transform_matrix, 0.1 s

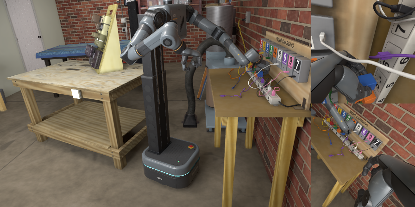R 421 -432 1140, 2 17 -99, 70 70 14, 20, tips 17 21 108, 26 71 109, 6 44 74, -13 40 66. L 644 267 949, -29 63 -72, -94 -34 8, 25, tips 17 -23 124, 25 -66 125, 6 -65 125, -14 -42 57. Base. Camera 870 -1459 1438, -52 76 -39, 84 53 -8
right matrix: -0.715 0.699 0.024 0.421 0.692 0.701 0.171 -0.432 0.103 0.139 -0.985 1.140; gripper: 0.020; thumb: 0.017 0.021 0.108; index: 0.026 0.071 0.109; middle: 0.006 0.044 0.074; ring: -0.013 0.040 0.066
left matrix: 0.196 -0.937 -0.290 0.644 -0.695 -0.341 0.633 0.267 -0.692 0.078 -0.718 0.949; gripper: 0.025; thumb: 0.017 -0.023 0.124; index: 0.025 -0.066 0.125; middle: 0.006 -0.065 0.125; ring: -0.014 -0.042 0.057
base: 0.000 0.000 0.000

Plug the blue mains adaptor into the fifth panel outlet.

right thumb: 0.017 0.021 0.107; ring: -0.013 0.041 0.066
left matrix: 0.196 -0.937 -0.289 0.644 -0.696 -0.341 0.633 0.267 -0.691 0.077 -0.719 0.943; gripper: 0.011; thumb: 0.022 -0.057 0.112; index: 0.023 -0.046 0.118; middle: 0.006 -0.050 0.119; ring: -0.013 -0.042 0.056
